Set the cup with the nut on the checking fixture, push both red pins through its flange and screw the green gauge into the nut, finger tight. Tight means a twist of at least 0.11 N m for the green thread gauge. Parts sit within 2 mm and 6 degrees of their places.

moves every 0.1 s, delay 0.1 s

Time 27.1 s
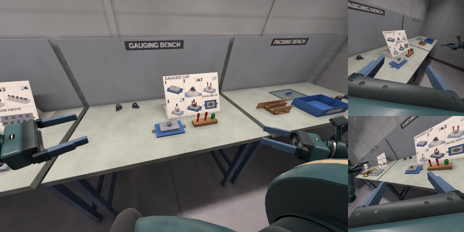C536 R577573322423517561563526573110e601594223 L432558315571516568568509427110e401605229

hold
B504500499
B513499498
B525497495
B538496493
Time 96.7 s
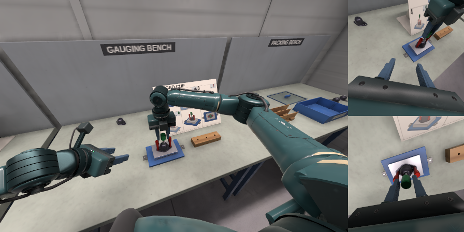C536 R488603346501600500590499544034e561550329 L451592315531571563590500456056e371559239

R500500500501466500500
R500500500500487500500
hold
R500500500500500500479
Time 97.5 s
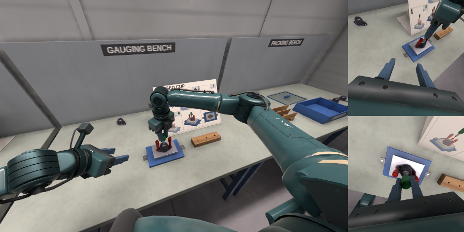C536 R488603346501600501565499576023e561550329 L451593315531571563590500456056e371559239

R499500500500524500500
R500500500500544500500e500500500
R500500500500554501500
R500500500500557501500
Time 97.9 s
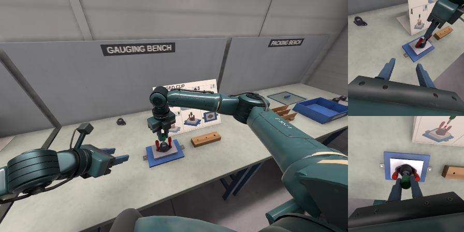C536 R488603346501600501590499543022e561551329 L451593315531571563590500456056e371559239

R500500500500557501500
R499500500500556500500e499501500
R499500500500556501500
R500500500500556501500
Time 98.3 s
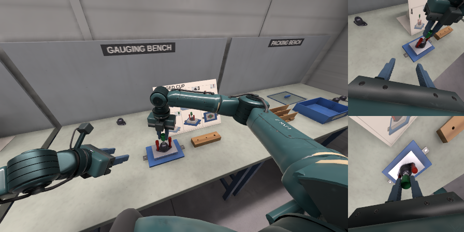C536 R488603346501600501592499462022e560552329 L451592315531571563590500456056e371559239

R500500500500557501500
R500500500500557501500
R500500500500556501500e499502500
R500500500500557501500
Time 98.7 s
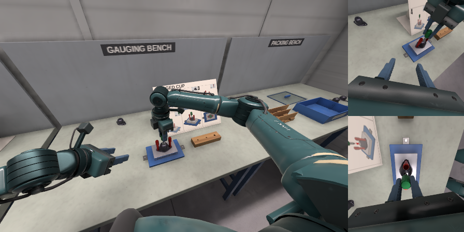C536 R488603346501600501534501406022e560554328 L451592315531571563590500456056e371559239

R500500500500557501500
R500500500500557501500
R500500500499556501500
R500500500499557501500e498502500
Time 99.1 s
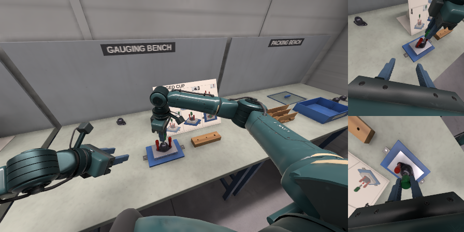C536 R488603346501600501453501411022e560556328 L451592315531571563590500456056e371559239

R500500500500557500500
R500500500500556500500
R500500500500557501500
R500500500500557501500
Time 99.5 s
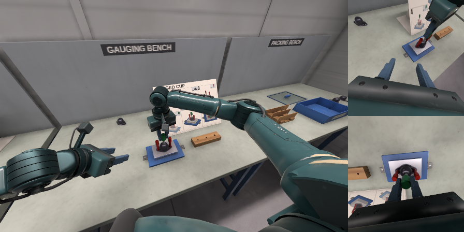C536 R488603346501600501403501475022e560558328 L451592315531571563590500456056e371559239

R500500500500557501500e499505499
R499500500500557501500
R499500500500557501500
R499500500500557501500
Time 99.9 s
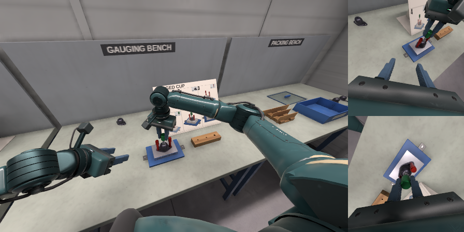C536 R488603346501600501415500553023e559561327 L451592315531571563590500456056e371559239

R500500500500558501500e499505499
R500500500500554501500
R500500501500535500500
R500500500500514500500
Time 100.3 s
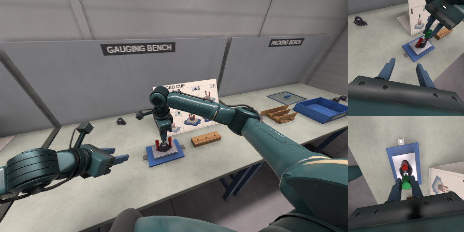C536 R488603346501600501477500597023e558563327 L451592315531571563590500456056e371559239

hold
hold
R500500500500500500511
hold
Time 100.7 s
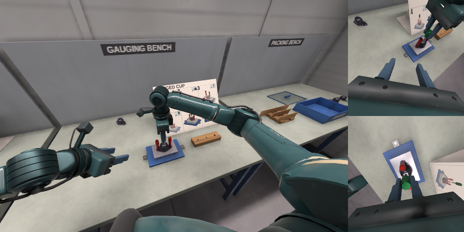C536 R488603346501600501482499598023e558563326 L451592315531571563590500456056e371559239

hold
hold
R500498500500500500516
R500487500
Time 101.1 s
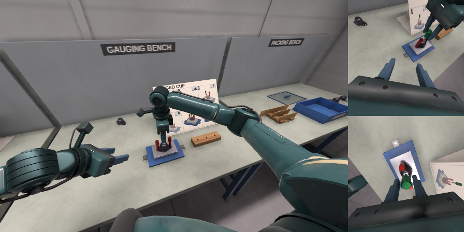C536 R488603346501600501482499598038e558563327 L451592315531571563590500456056e371559239

R500474500500499500540
R501471499500494500540e500479505
R502475496500488500540e504474505
R506481492500485500540e509478503
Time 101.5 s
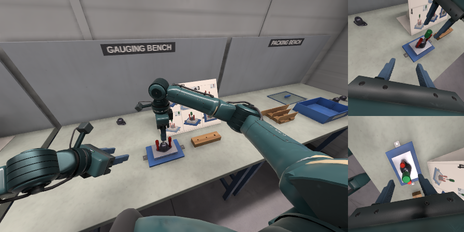C536 R488593345501600501477499597072e559555328 L451592315531571563590500456056e371559239

R509485488500483500534e514481501
R511490485500483500500e516483500
R511493484500483500500e515482500
R512495483499483500500
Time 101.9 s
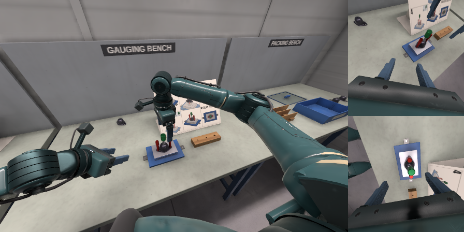C536 R492588340500600501453499589108e565548328 L451593315531571563590500456056e371560239

R512494483499483500500
R512493483500483500500
R512495483500483499500
R512495483500484499500e512491497
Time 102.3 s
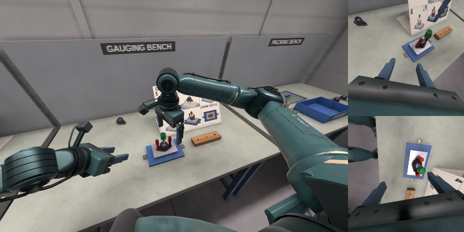C536 R497584333500600501432499574110e570545327 L451591315532571563590500456056e371558239

R511495483500484500500e513485497
R513494481500488500500
R513495481499493500500
R508495489499497500500
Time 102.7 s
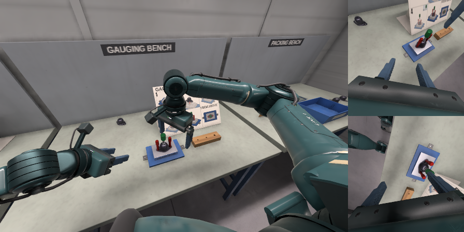C536 R502582325500600502419499559110e576542326 L451592315531571563590500456056e371559239

R503499496
hold
R500500500500500500500
hold
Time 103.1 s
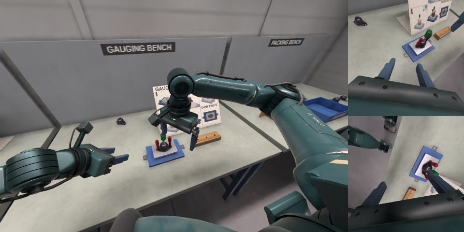C536 R503582323500600501418500558110e577542326 L451592315531571563590500456056e371559239

hold
hold
hold
hold
